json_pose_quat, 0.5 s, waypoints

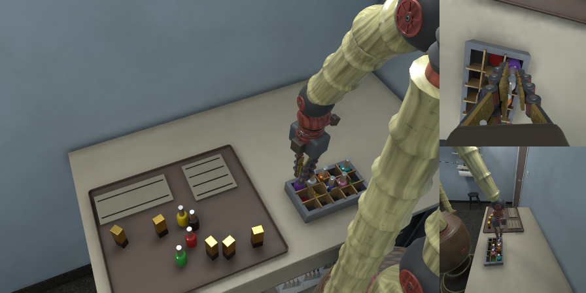R 438 140 100, -1 0 -100, 80 60 0, 12. Base. Camera -234 344 1011, 65 2 -76, -1 -100 -3
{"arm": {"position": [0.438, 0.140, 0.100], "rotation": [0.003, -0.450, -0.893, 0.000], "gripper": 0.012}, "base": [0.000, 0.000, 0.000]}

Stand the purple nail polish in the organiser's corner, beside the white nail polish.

{"arm": {"position": [0.436, 0.139, 0.091], "rotation": [0.004, -0.450, -0.893, -0.001], "gripper": 0.027}}
